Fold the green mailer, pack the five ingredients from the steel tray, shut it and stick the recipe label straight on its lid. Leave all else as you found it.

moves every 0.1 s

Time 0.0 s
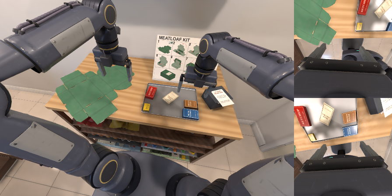C553 R551606336500600500597500474110e569534261 L467586342500600500597500474110e430535273 E516552

R500499499 L500499499
B500502500
B499509501
B497518502
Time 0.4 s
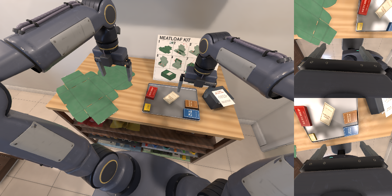C553 R551606336500600500597500474110e569534261 L466586342500600500597500474110e430534273 E516552

B495527503
B494534505
B493542506
B492549506
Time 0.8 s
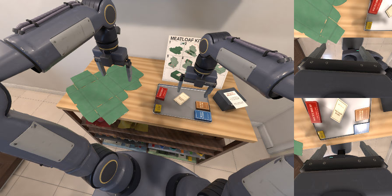C553 R551606336500600500597500474110e571534261 L466586342500600500597500474110e433535273 E516552

B491554506
B490559507
B489563508
B488566508
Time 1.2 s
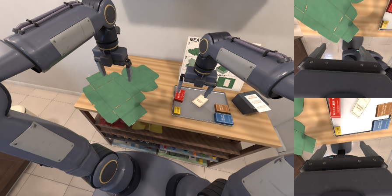C553 R551606336500600500597500474110e572534260 L467586342500600500597500474110e434534272 E516552

B488567509
B488569509
B489567508
R500500499 B489564508
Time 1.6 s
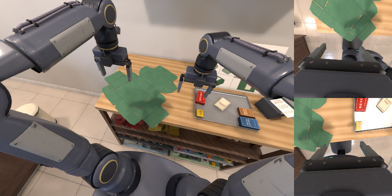C553 R551606336500600500597500474110e573534260 L467586342500600500597500474110e434535273 E516552

B489564508
B490558507
B491554507
B492547506
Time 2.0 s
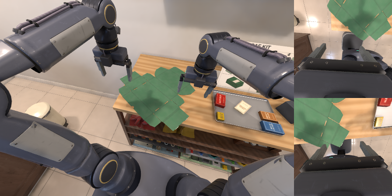C553 R551606336500600500597500474110e572534261 L467586342500600500597500474110e434534273 E516552

B494540505
L503499498 B495533504
B496525503
B497516502
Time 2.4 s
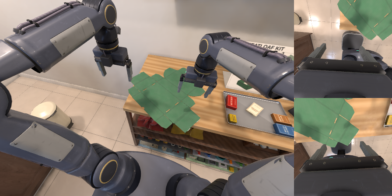C553 R551606336500600500597500474110e570534261 L467586342500600500597500474110e432534273 E516552

B498507501
hold
hold
hold
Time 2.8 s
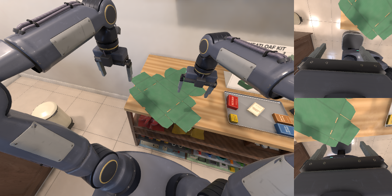C553 R551606336500600500597500474110e569534261 L467586342500600500597500474110e430534273 E516552

hold
hold
hold
E499500
E486497
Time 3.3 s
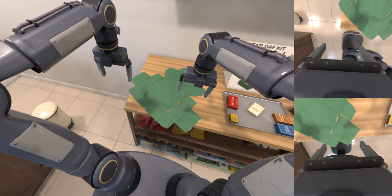C553 R551606336500600500597500474110e569534261 L466586342500600500597500475110e430535272 E516552

E460491
E432484
E417481
E424483
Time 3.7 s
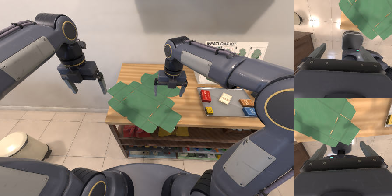C549 R519607345500600500600500502110e557535278 L437588327500600500600500502110e421536250 E500549

E449489
hold
hold
hold
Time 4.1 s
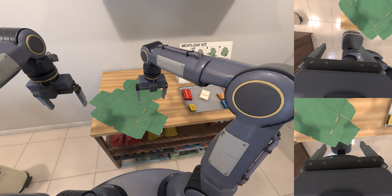C547 R504608346500600500599500515110e550536285 L425588318500600500599500515110e419536240 E492547

hold
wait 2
R504505503503504500460 L501509519503504500460
R508511507506507499460 L502519540506508499460
R510513510507509499460 L503524548506509499460
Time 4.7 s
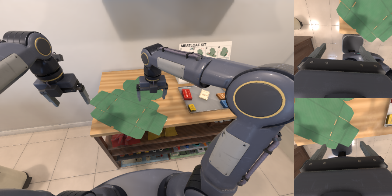C547 R505610348501600504600499510110e551536284 L425593326501600504600499509110e419536246 E492547

R509512509506509499500 L503523547507508499500
R509512507506508499500 L503522546508508499500
R509513507507508499460 L503522546507509499460
R510512508507509499460 L503522547507509499460
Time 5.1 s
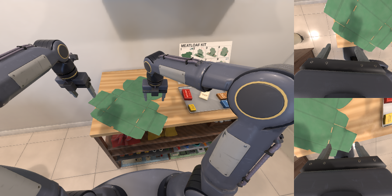C547 R509616352503599513600497496070e551535283 L425603347503599513600497496071e419539261 E492547

R510512509507509499460 L503522549508509499460
R509512508507509499460 L502521547508509499460
R509513508507509499460 L502523547508509499460
R510512508507509499500 L503523547508509499472
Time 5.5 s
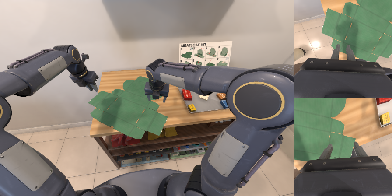C547 R513622356507597523598497482070e550535283 L426613368507597522598497482014e419545277 E492547

R510512508507509499500 L503522548507509499500
R510512508506508499460 L504521548507509499500
R509512508506508499460 L503522547508509499500
R510512508507509499466 L503522547508509499500
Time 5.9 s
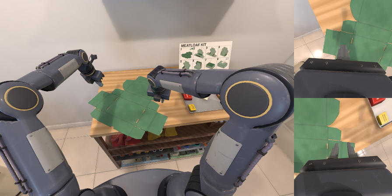C548 R517628360512594530595498469020e547536283 L427623389513595530595498468000e418556293 E492547

R509511508507509499500 L503521546507508499500
R509511507506508499500 L503520543507508499500
R508509506505507499500 L503517537507507499500
R505505502503504499500 L501509521
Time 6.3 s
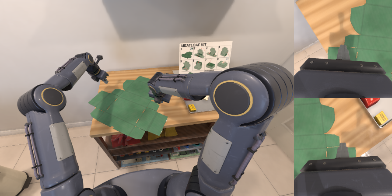C548 R521633364518591537590500457000e543536285 L428632407518591537590500457000e419571307 E492547

R502501500 L501502507502501500500
hold
hold
hold
hold
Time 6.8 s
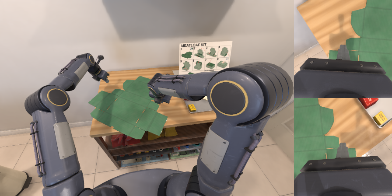C548 R521633364519591538590500456000e542536285 L428633410518591538590500456000e419573309 E492547

L500499498
R501499498
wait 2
R500499499
hold
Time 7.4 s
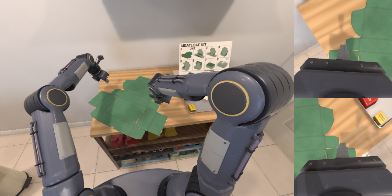C548 R521633364519591538590500456000e543536285 L428633409518591538590500456000e419572309 E492547

R499509499 L500508499
R499527500 L501526499
R499538500 L501539499
R498539500 L501540499
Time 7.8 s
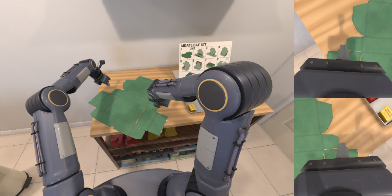C548 R521643364519591538590499456000e537538289 L428643409518591538590500456000e418575310 E492547

R499533499 L500532498
R499524498 L500523497
R498514498 L501514497
R497508498 L502507496
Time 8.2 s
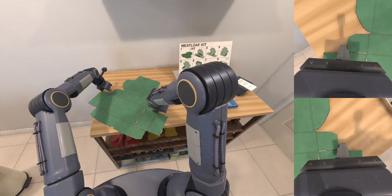C548 R520654364519591538590500456000e530542294 L428654409518591538590500456000e417578311 E492547

R498504498 L501503489
L499500478
R503500499 L498500469
R507500500 L497501466
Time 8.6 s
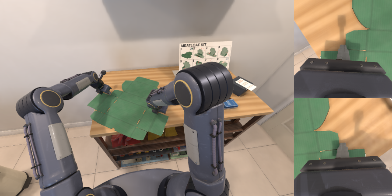C548 R519655364519591538590500456000e529542295 L428655401518590539590501456000e414572306 E492547

R510500501 L496502464
R511500502 L496502461
R511500502 L497502458
R510500502 L499502456
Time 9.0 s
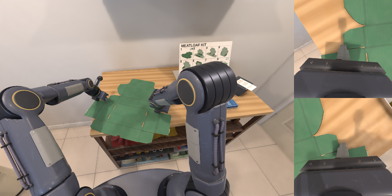C547 R523655365519591538590500456000e531542295 L427655385518590539590501456000e410562295 E492547

R507500502 L500502457
R506500502 L500502456
R505500502 L501502458
R504500501 L502502459
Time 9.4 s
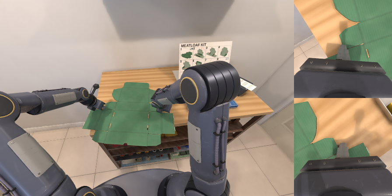C547 R525655366519591537590500456000e532542296 L427655367518590539590501456000e408553283 E492547

L503502462
R501500500 L503502468
R502500501 L501502477
R504499504 L498502491
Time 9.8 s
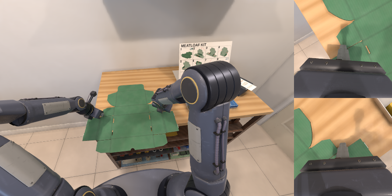C547 R526655366519591538590500456000e532542297 L428655354518590540590501456000e408548274 E492547

R505493505 L496496501
R503484503 L495486503
R499476498501497500500 L500476502498497500500
R494470491501490500500 L508471500496491501500
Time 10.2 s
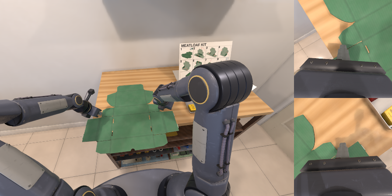C548 R527650367518591538591500458000e537540293 L427650354518591537591499458000e409547271 E492547

R487473482501486500500 L517475500494486502540
R481483472501485500500 L527485500493484502540
R477492468501485500500 L531494500493484501540
R476494467501484500500 L533497499493485501540
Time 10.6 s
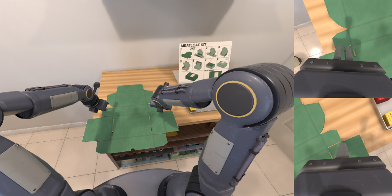C547 R519641357509590543598500479000e545535283 L437643354508595531598498479018e419542273 E492547

R476495466501485500500 L533498499493485501532
R475495465501485500500 L535498499493485501500
R476495466501485500500 L534498499494485501500
R477494467500485500500 L534498498494485501500e522503515
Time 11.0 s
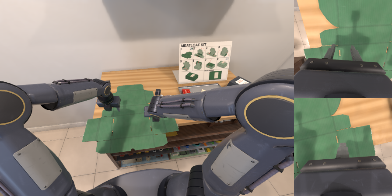C547 R508639342499589545600500503000e550533275 L451642354501598522600499502050e430542279 E492547

R482496474500488500500 L526498498495488501500
R492498487 L512499499
R498499496500499500500 L502499499499499500500
hold
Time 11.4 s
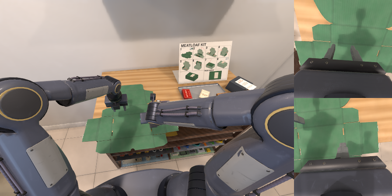C547 R504638335494589545599500513000e553533272 L458642354497598517599500513050e434543282 E492547

L500500499
B496500500
B485501501
R500499498 B474502502
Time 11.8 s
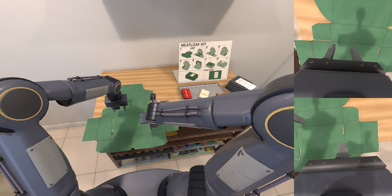C548 R504638334494589545599500513000e553533271 L458642353498599517599500513050e434543281 E492547

B471503502
B480502501
hold
hold
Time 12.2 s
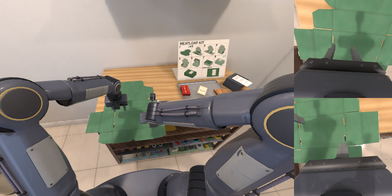C547 R504638336494589545599500513000e552533273 L458641355498598517599500513050e434543284 E492547

hold
hold
hold
R497507478 L504517502
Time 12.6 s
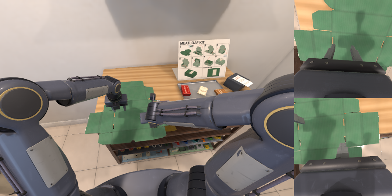C547 R504638335494589545599500513000e552533272 L458642354498599517599500513050e434543282 E492547

R493515459 L507534505
R492517452 L505532503
R492519451 L503521501501500500500
R492526459 L501513500
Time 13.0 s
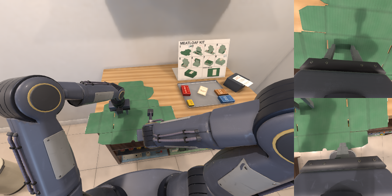C547 R501645316494589546599500513000e548532267 L460654356498598517599500513050e438547290 E492547

R492534472 L500509499
R494538491 L499509500
R496536507 L499512500
R499521511 L499513500
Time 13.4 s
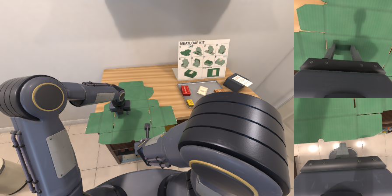C547 R498661311494589546599500513000e520536263 L461655357498598518599500513050e438547292 E492547

R500504508
R500491506
R500484505
R500479506
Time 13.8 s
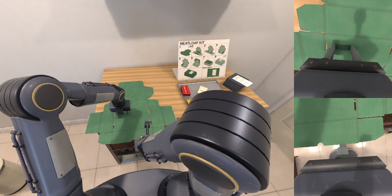C547 R498659314494589545599500513000e524535266 L461655357498598518599500513050e438547292 E492547

R499476510
R498475516
R496474522
R496477526
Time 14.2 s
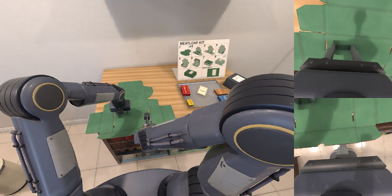C547 R497649319494589545599500513000e540533271 L460655357498598518599500514050e438547292 E492547

R496481528
R496487530
R496492532
R496500533
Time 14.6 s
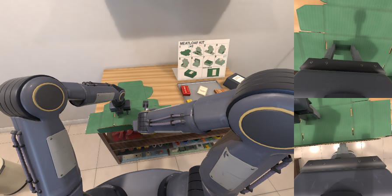C547 R496643331494589545599500513000e543533275 L460655357498598518599500514050e438547292 E492547

R496507533
R497514529
R497517523
R498516515
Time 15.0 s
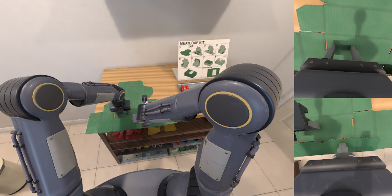C547 R494648342494589545599500513000e536536283 L461655357498598518599500514049e438547292 E492547

R499514511
R499514510
R499513509
hold
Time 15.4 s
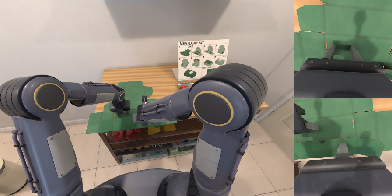C547 R494650344494589546599500513000e532537284 L460655358497598519599500514049e438548293 E492547

R500511507
hold
hold
hold
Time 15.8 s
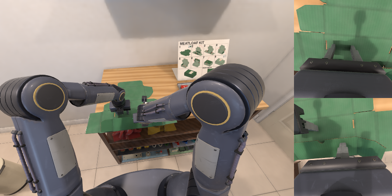C547 R494650344493589546599500513000e532537284 L460655358498598519599500514049e438548292 E492547

R500499499
R501488491
R503482479
R504481469
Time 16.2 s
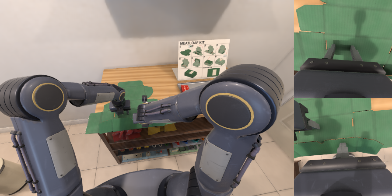C547 R495646339494589545599500513000e538535280 L461655357498598518599500514049e438547291 E492547

R504489463
R506498463499500500500
R514507478493500499500
R522512493487500498500
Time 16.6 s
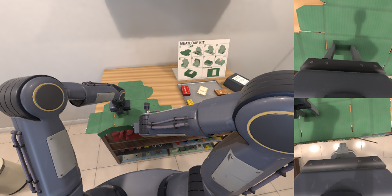C547 R498644326494591542599500513000e546533274 L461655357498598518599500514049e438547292 E492547

R526514501485500498500
R526514502484500498500
R526513502484500498500
R526512503485500498500
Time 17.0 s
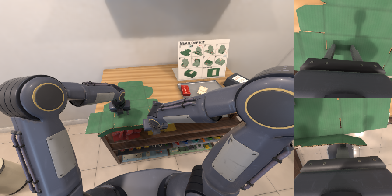C547 R510650326497598520599500513000e552535281 L460655357498598518599500514049e438547291 E492547

R526510506485500498500
R524507508486500498500
R515503506491500499500
hold
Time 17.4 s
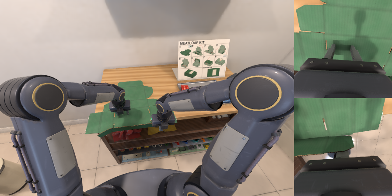C547 R519653329499600501599500513000e555537288 L460655357498598518599500514049e438547291 E492547

hold
hold
hold
hold
R499501501
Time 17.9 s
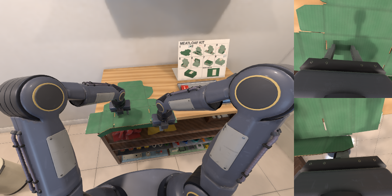C547 R519653329500600501599500513000e555537288 L460655357498598518599500514049e438547291 E492547

hold
hold
R500500501
hold
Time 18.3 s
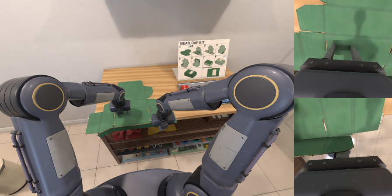C547 R519653329500600501599500513000e554538289 L460655357498598518599500514049e438547291 E492547

hold
R503500511500499500500
R505500523500498500500
R501500528
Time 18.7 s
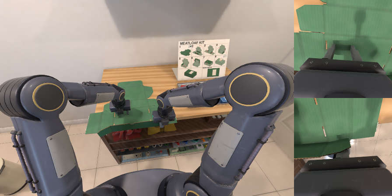C547 R520653336500600501599500515000e554538291 L460655357498598518599500514049e438547291 E492547

R494500528500499500500
R485500526
R477500523
R472499515
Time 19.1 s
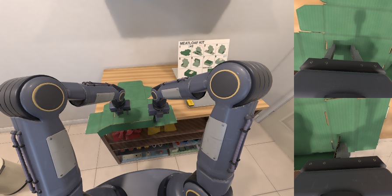C547 R513653346500600500599500515000e548542299 L460655357498598518599500514049e438547291 E492547

R470499508
R471500500
R473500494500500500500
R477500489
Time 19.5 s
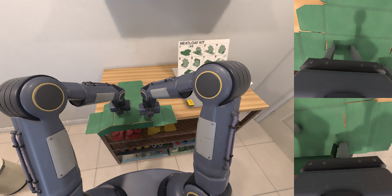C547 R501653345500600500599500515000e541544301 L460655357498598518599500514049e438547291 E492547

R482500486
R487500485
R491500486
R495500488
